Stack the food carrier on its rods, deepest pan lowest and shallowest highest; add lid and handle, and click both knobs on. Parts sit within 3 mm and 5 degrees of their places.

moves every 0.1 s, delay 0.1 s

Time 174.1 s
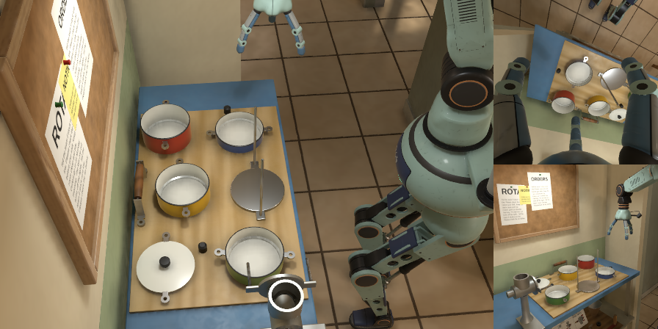C550 R516700518499600500495500400142t500418647i571541647m429541647e598619497

hold
B505502500
B516507500
B531514500
B542518501
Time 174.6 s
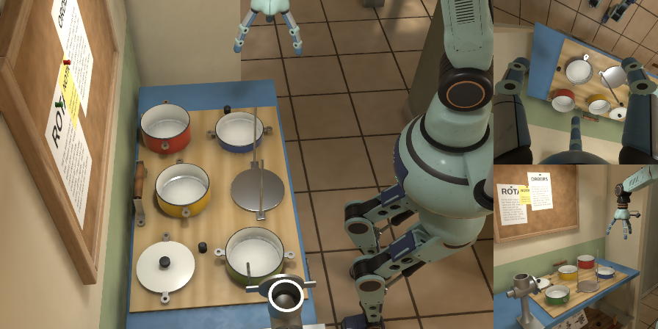C550 R512700516499600500495500400142t500418647i571541647m429541647e595619495

B545520501
B541518500
B530513500
B515507500
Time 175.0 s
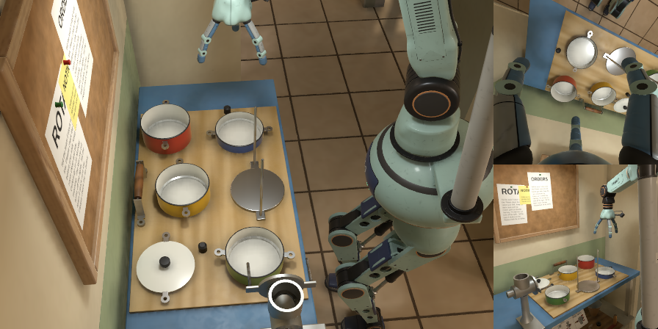C550 R491700508500600500495500400142t500418647i571541647m429541647e576619488

hold
hold
hold
hold
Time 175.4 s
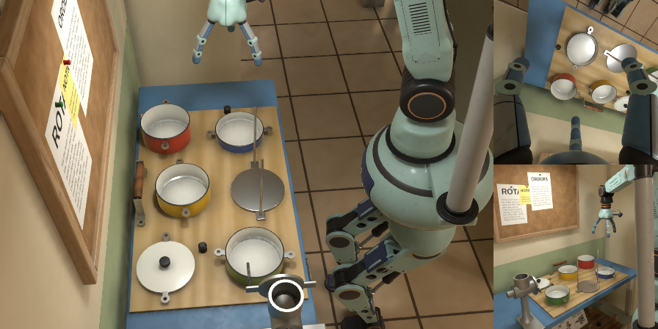C550 R491700508499600500495500400142t500418647i571541647m429541647e572619487

hold
hold
hold
R496504500
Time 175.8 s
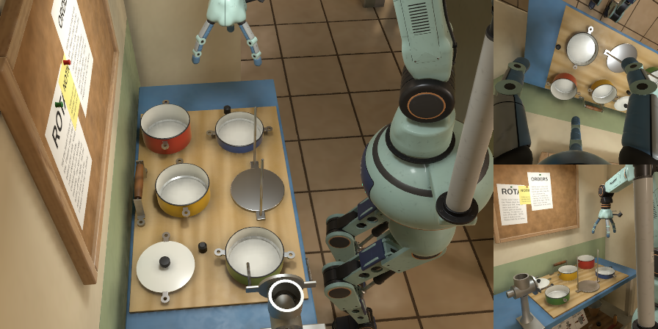C550 R490700508499600500495500400142t500418647i571541647m429541647e573619487

R490511499500501500500
R480520497500504500500
R472527496500506500500
R466533496500508500500
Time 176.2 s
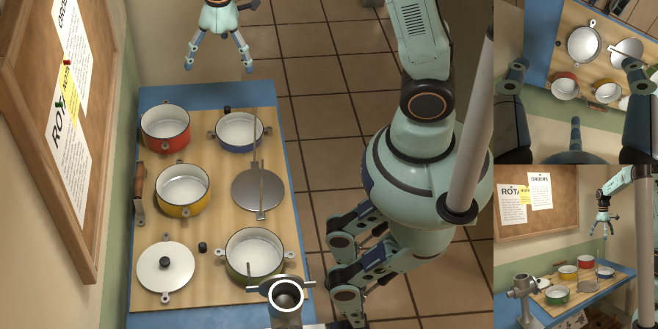C550 R484706507500600500491500400142t500418647i571541647m429541647e568621488

R462536496500510500500
R459538495500512500500
R459537496500513501500
R460536496500512501500
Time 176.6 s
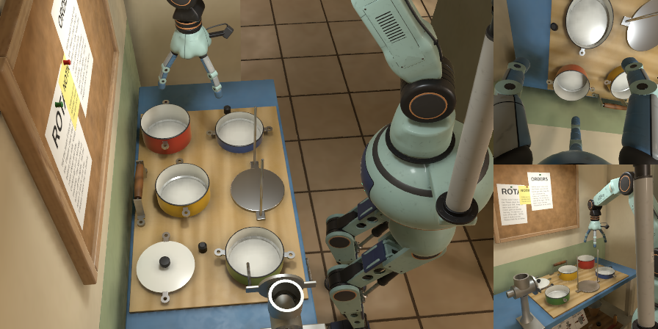C550 R467722505501600500475500403142t500418647i571541647m429541647e550631490

R461536495500511501500
R464534496501509501500
R470531497501507501500
R481524498500504501500
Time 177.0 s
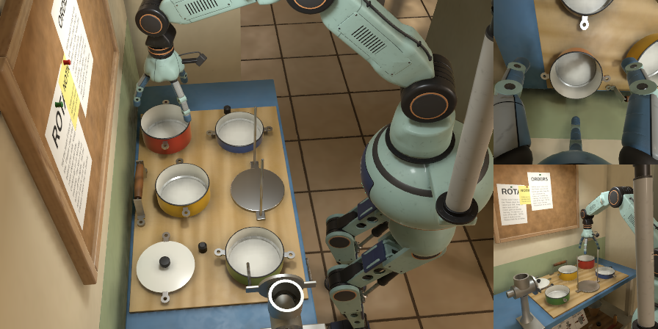C550 R450738503501600500460501408142t500418647i571541647m429541647e533646491

R491515499
R497507500
R499502500
R500500500500501500500
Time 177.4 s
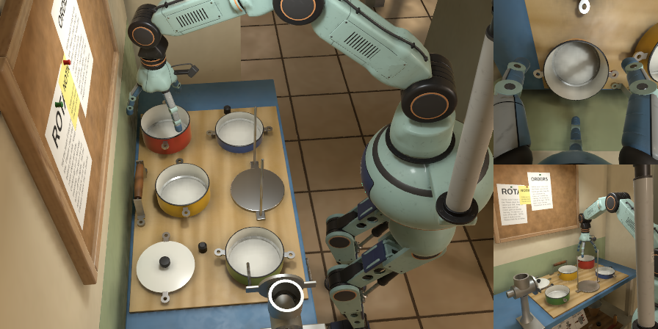C550 R447744502500600500458500409142t500418647i571541647m429541647e528653491

hold
R500500500500500500500
R500501500
R501507500
R502516500
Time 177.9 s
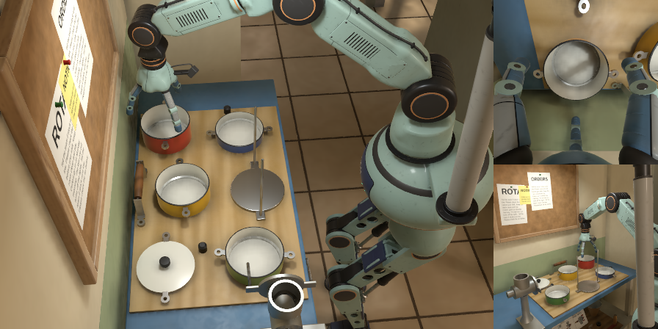C550 R446744502500600500458500409142t500418647i571541647m429541647e528653491

R501525500500501500500
R501530500
R500527500
R500519500
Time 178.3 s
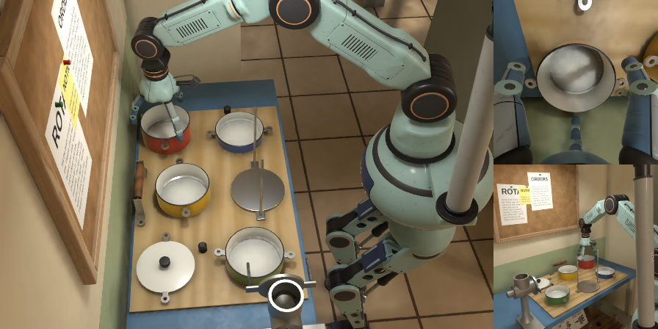C550 R447754502500600500457500410142t500418647i571541647m429541647e525656491

R501510500
hold
hold
Rt500505500i495497500m505497500
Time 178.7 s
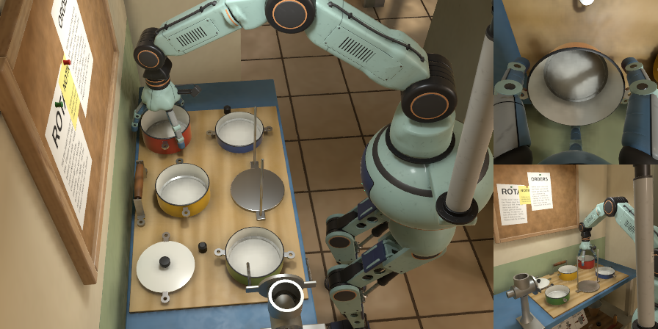C550 R447759502500600500457500410142t500418647i571541647m429541647e524658491

Rt500512500i490494500m510494500
Ri490494500m510494500
Rt500509499i492495499m508495499
Rt500503500i499500500m501500500
Rt500502502i491495502m509495502
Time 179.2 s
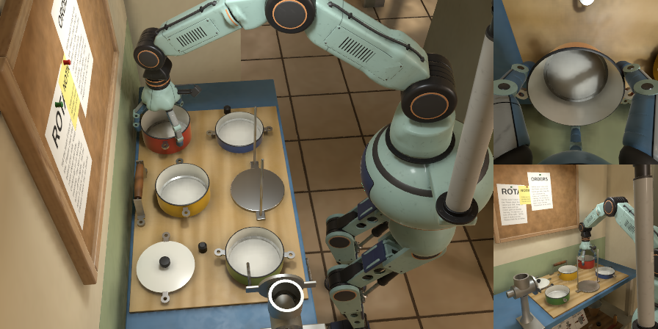C550 R447759502500600500457500410127t500429646i562535646m438536646e524658491

Rt500509504i481490504m519489504
Rt500514504i475486503m525486503
R500499500t500515502
R500494500t500515502
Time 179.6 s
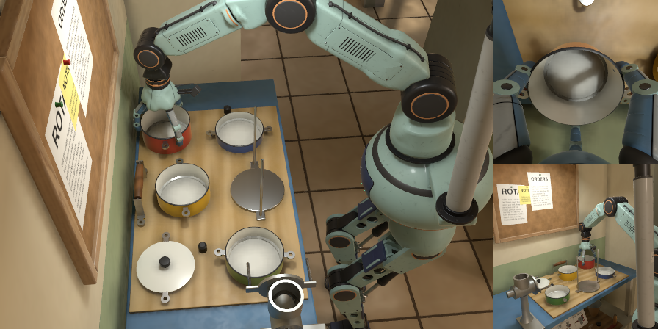C550 R447759502500600500457500410125t500429648i561535647m439535647e524658491

R501486499
R506474494
R513465488
R520457481
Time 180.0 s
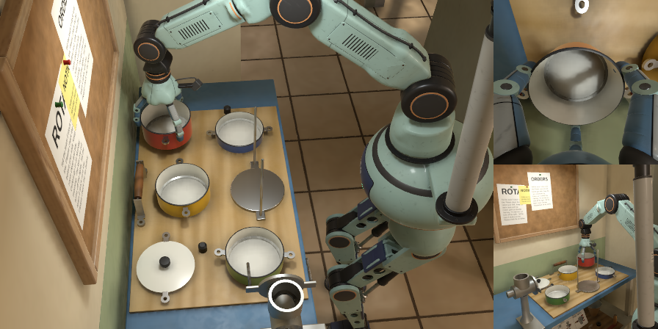C550 R449751500500600500457500410125t500430648i561535647m439535647e526654491

R525455475
R528455472
R530458471
R532459470
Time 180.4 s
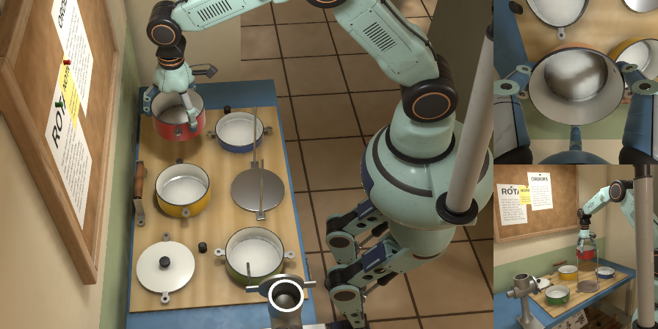C550 R460732490500600500457500410125t500430648i561535647m439535647e539639485

R533460469500499499500
R533462468
R534464467
R536467466
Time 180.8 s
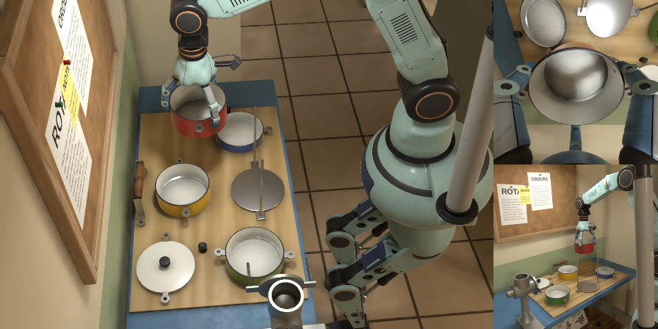C550 R475715476500600501458500409125t500430648i561535647m439535647e555627481

R536469465
R534475466
R532482469
R523492478
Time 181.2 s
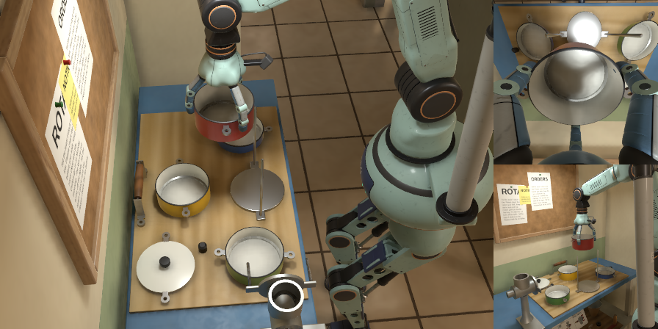C550 R491703461500600501458500409125t500430648i561535647m439535647e571619478

R512500488
R505502494
hold
R500500500
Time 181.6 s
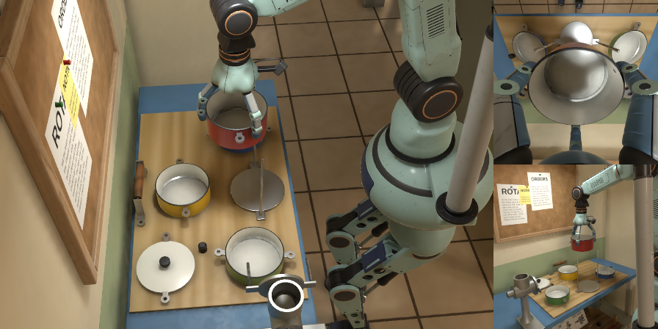C550 R496703456500600500458500409125t500430648i561535647m439535647e577618478

hold
R501500500
R506504500
R512511501
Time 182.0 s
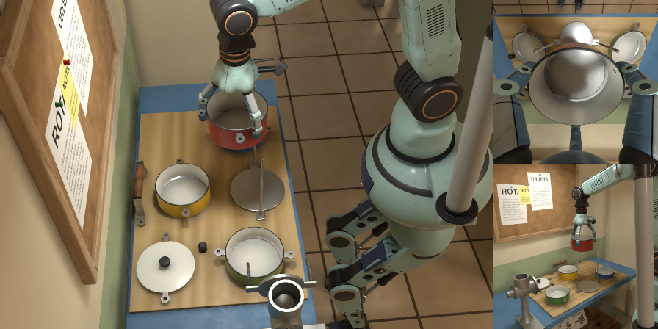C550 R496703456500600500458500409125t500430648i561535647m439535647e577618478

R521520502
R528527502
R523527502
R513524501
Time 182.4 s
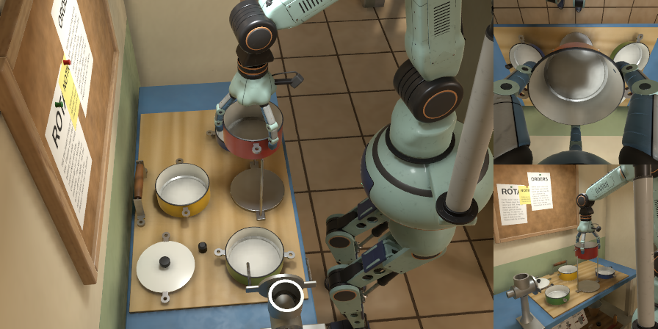C550 R506713457500600500458500409125t500430648i561535647m439535647e581616479

R504518500
R501515500
R500518501
R500525500
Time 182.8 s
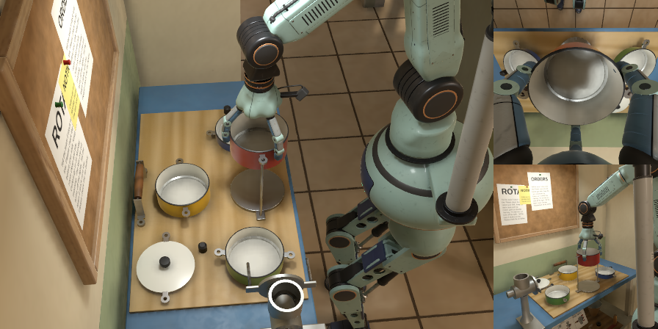C550 R508721457500600500458500409125t500430648i561535647m439535647e581617479

R500536500
R500547500
R500551500
R501549500
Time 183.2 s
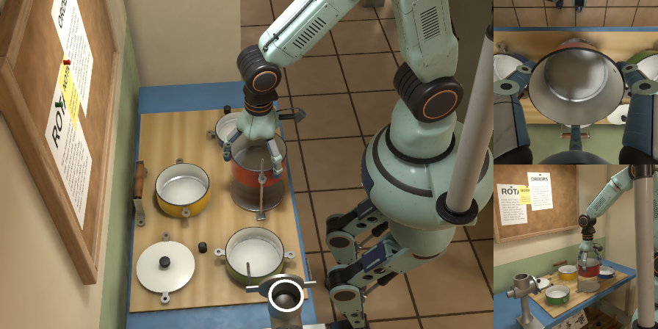C550 R508739457501600500458501409125t500430648i561535647m439535647e572619477

R501540500
R501528500
R501518500
R500510500t500513502i476486502m525486502
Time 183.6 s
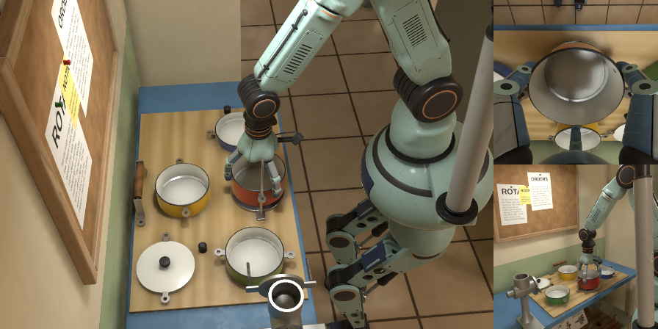C550 R508756457501600500457501409125t500430648i561535647m439535647e560625473

R500505500
hold
R500501500500500500500
hold
R500502500t500510502i482489503m519489503
R500501500t500503501i494497502m506496502
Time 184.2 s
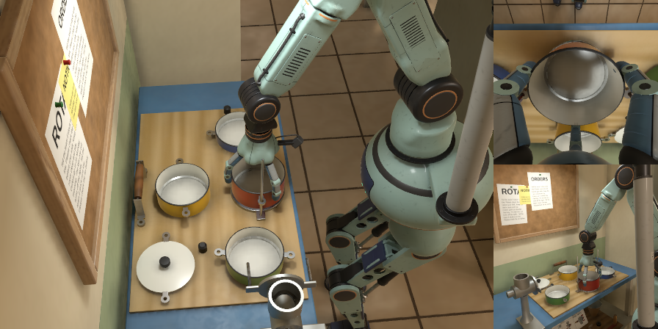C550 R508757457500600500457500410125t500429648i561535647m439535647e558626473

R500499500t500499500i501501500m499501500
R500494500t500497500i502502500m497502500
R500485500t500495500i504502500m496502500
R500469500t500490499i508505500m492505500
R500455500t500492499m494504500
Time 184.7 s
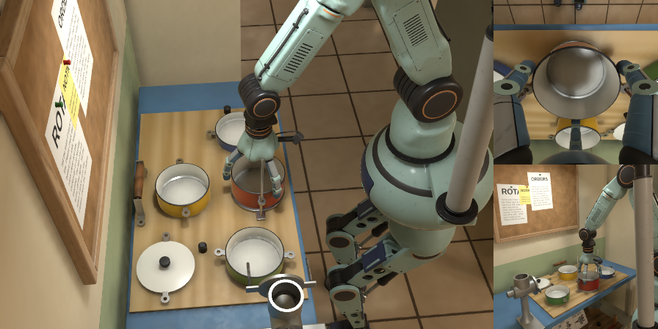C550 R508752457500600500457500409135t500425648i565538647m434538647e560625474

R500446500
R500442500i501500500
R500444500
R499448500
